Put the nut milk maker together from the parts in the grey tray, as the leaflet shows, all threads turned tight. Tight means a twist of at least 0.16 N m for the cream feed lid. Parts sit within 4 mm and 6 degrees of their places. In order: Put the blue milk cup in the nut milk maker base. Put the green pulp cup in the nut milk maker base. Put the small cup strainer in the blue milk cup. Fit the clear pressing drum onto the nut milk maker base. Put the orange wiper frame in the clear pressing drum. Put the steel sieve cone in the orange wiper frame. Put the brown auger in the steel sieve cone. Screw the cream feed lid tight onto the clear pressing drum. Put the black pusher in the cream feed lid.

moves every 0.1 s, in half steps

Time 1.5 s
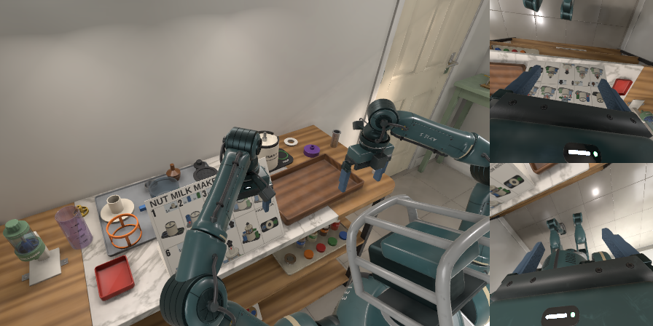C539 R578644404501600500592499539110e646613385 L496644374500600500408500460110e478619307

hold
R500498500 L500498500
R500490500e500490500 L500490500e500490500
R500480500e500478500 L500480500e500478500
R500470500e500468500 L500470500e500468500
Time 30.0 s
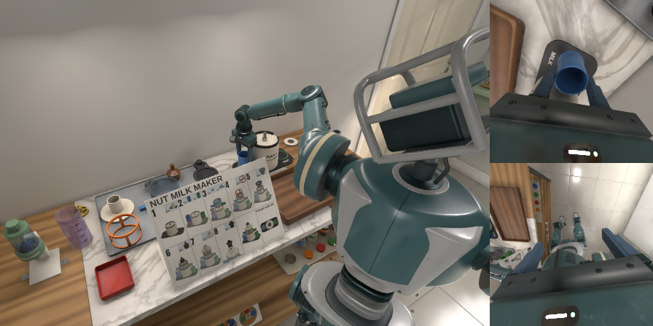C539 R656587399500600499576499435110e670556330 L495702513500600500428500570056e553616479

L500510500
L500510500
L500500500
hold
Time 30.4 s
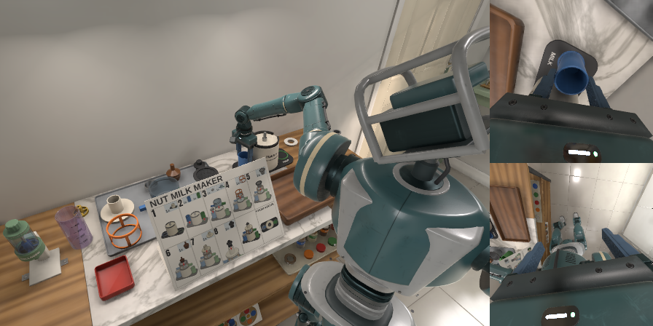C539 R656587399500600499576499435110e670556330 L495703514500600500428500570056e553616479

hold
hold
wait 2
L500500500500500500512
hold
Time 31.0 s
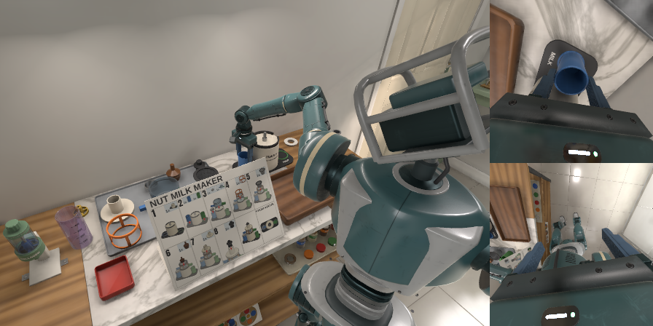C539 R656587399500600499576499435110e670556330 L495703514500600500428500570062e553616479

hold
hold
hold
hold
L498476499
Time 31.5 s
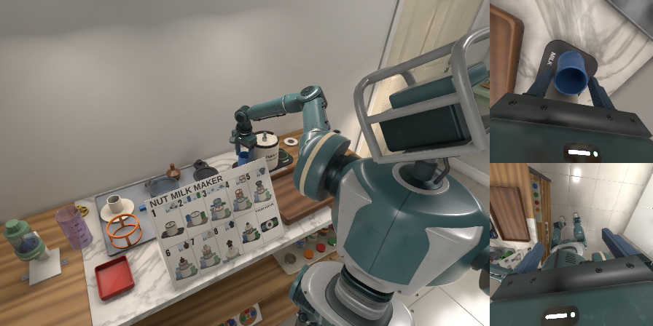C539 R656587399500600499576499435110e670556330 L494702513500600500428500570068e553616479

L498450496
L492432481499498502500
L481430462496494505510
L469450435494490505500
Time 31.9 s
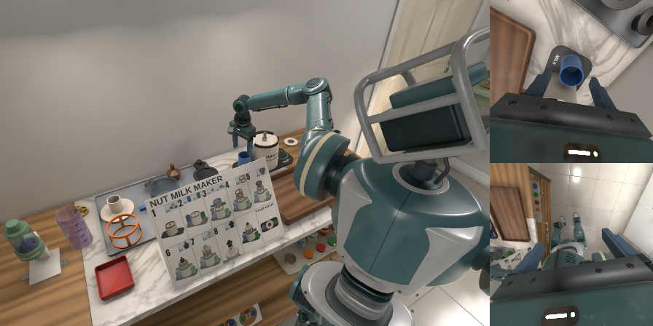C539 R656587399500600499576499435110e669556330 L492688508498600499426499567076e556608477

L457476416492488507500
L453500405491488505500
L453516405491486505500
L453524405489486507500
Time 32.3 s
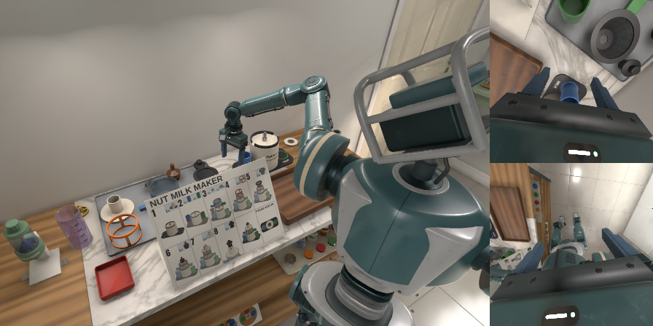C539 R656587399500600499576499435110e669556330 L481689487494600492420500559078e554607477

L454524406489486507500
L456524410491488505500
L460522415492488507500
L467518429494490505500
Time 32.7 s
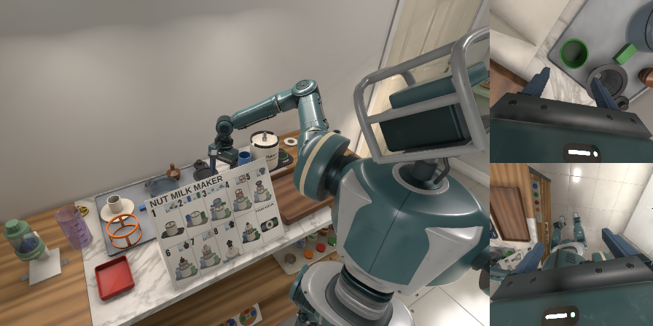C539 R656587399500600499576499435110e670556330 L472694467491598485414500551078e548611479

L472514445495492503500
L480510461495494503500
L487506475
L494504488
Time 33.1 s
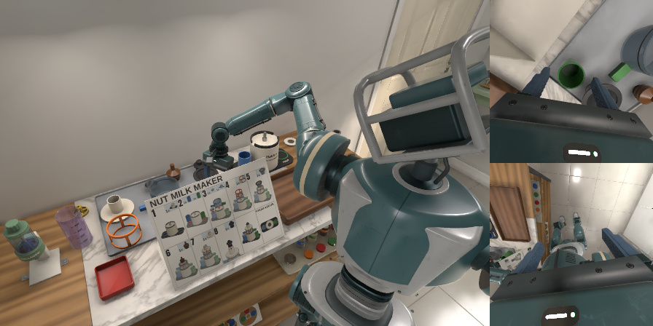C539 R656587399500600499576499435110e670556330 L468696460490598482413500549078e543613479

hold
hold
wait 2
L502514504
L503528510
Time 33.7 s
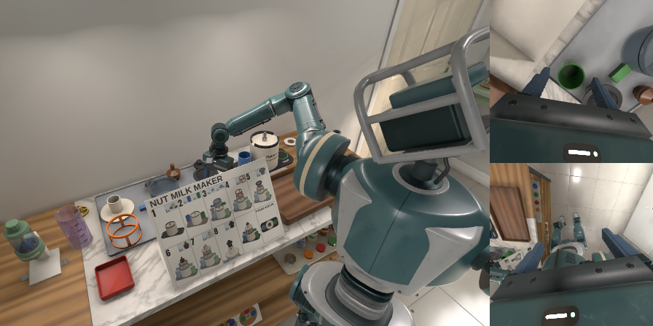C539 R656587399500600499576499435110e670556330 L468697460490598482413500549078e542613479

L499532507
L500530503
L500522500
L500514500
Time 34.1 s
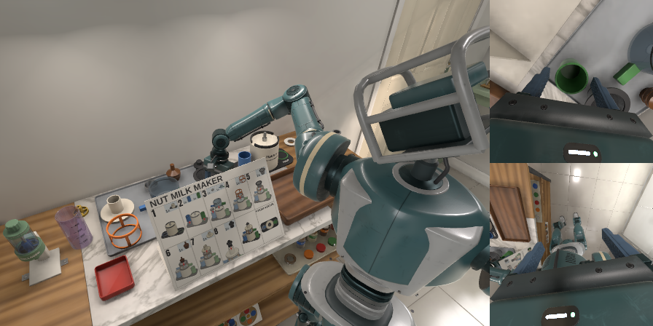C539 R656587399500600499576499435110e670556330 L468703461490598482413500549078e541616479

L500508500
hold
L500500500
L500500500500500500474
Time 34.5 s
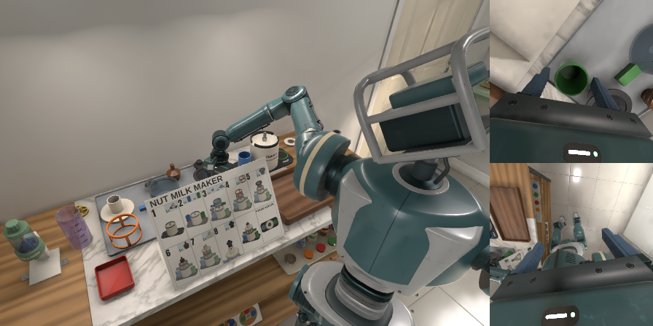C539 R656587399500600499576499435110e670556330 L468705461490598482413500549078e540616479

hold
hold
hold
hold
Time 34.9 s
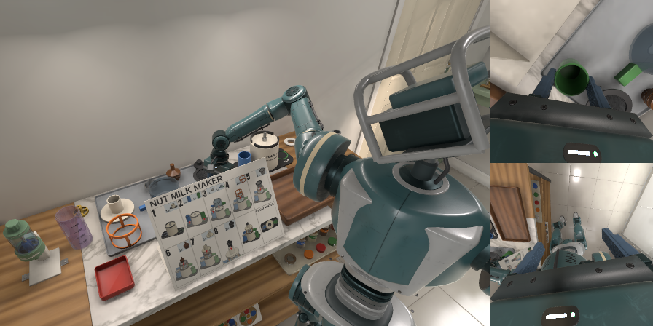C539 R656587399500600499576499435110e670556330 L468705461490598482413500549057e540616479

hold
L500500500500500500493
L500500500500500500504
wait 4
L500476500
L502450501
L506428505
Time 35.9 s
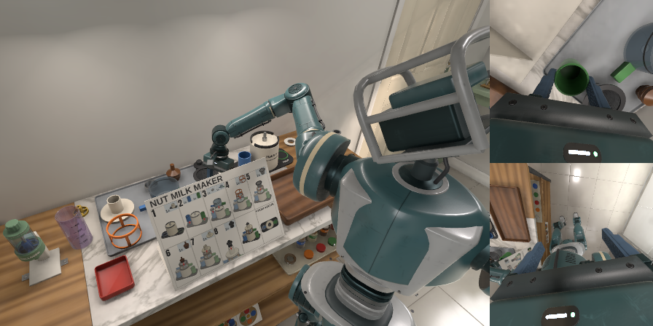C539 R656587399500600499576499435110e669556330 L469697461490598482413500549057e542614479

L511412511500504500500
L522410527498510499500
L536418541498516499500
L548432555500520500500
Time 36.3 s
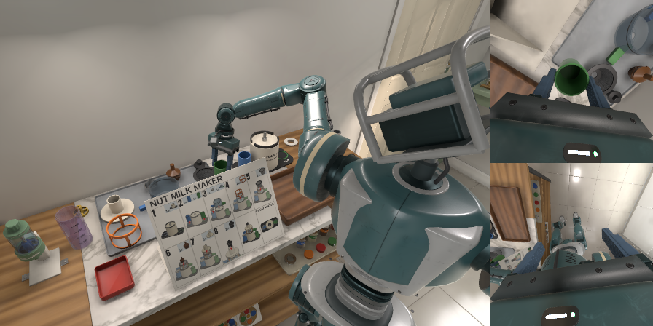C539 R656587399500600499576499435110e669556330 L475678468488598483417500556057e552607478

L555444563500522500500
L558454568500526500500e563478481
L561462571500526500500e560480478
L563466572500526500500
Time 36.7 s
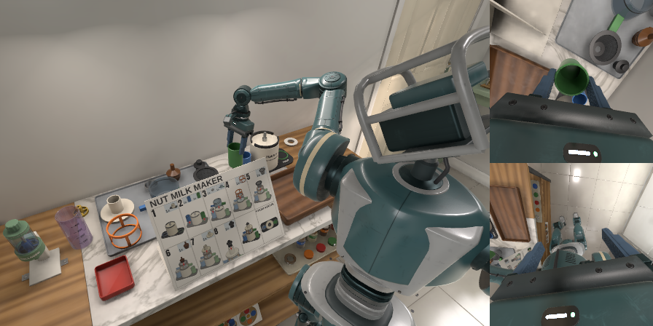C539 R656587399500600499576499435110e670556330 L488668483485598485430500571057e567602473

L563466572500528500500
L563466572500528500500
L563466572500526500500
L565466573501526498500
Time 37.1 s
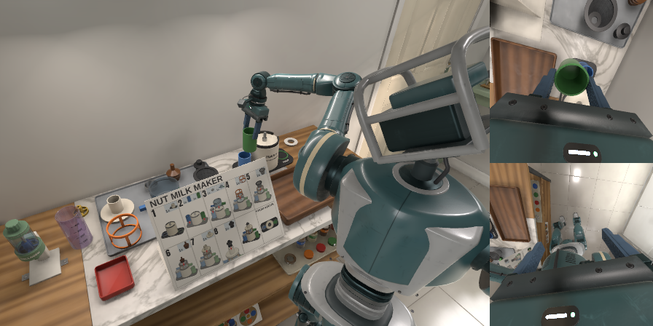C539 R656587399500600499576499435110e669556330 L502661499482598489446500584057e577601469

L565466573501526498500
L563466572500526500500
L563464572500528500500
L563464572501528498500
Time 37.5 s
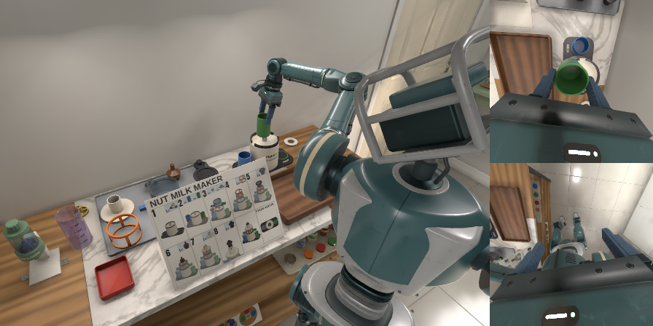C539 R656587399500600499576499435110e670556330 L516653516480598492465500594057e581600467

L563466575501526498500e494488498
L563468575500526500500
L565472573500528500500
L563488572501528498500
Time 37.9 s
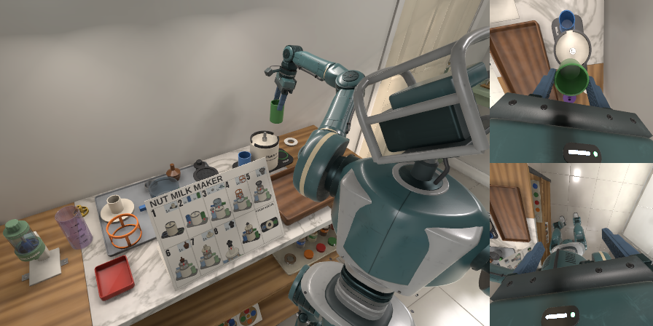C539 R656587399500600499576499435110e669556330 L531646532479598496485500599057e578599467

L560506570501524498500
L547536554501520498500
L533568536501514498500
L515588519
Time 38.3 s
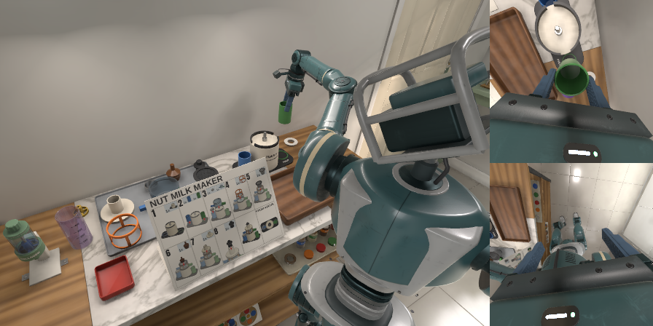C539 R656587399500600499576499435110e669556330 L540657542479598499498500600057e575605471

L505598506500502500500
L498602499
L500602497
L501594498
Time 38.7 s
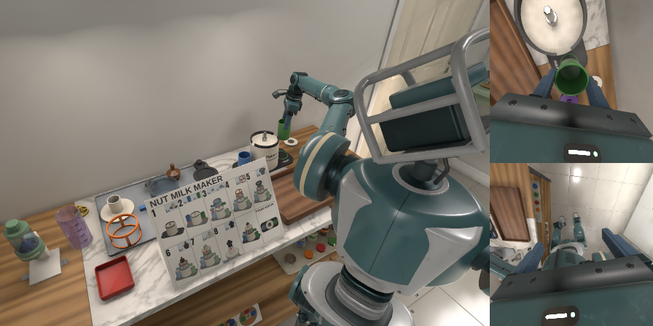C539 R656587399500600499576499435110e669556330 L540679542479598499498501600057e577616472

L500584500
L500568500
L498554499
L500540500
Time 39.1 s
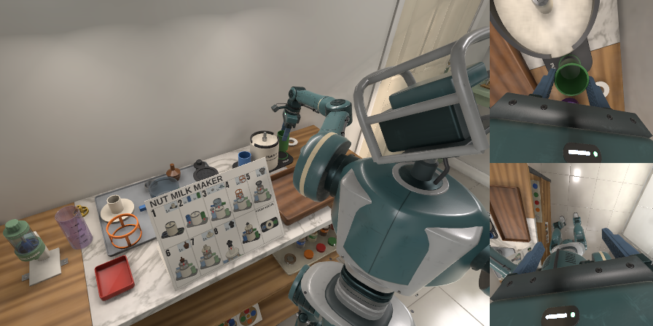C539 R656587399500600499576499435110e669556330 L540694542479598499498501600057e576625473

L500530500
L500516500
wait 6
L500500500
L500502500
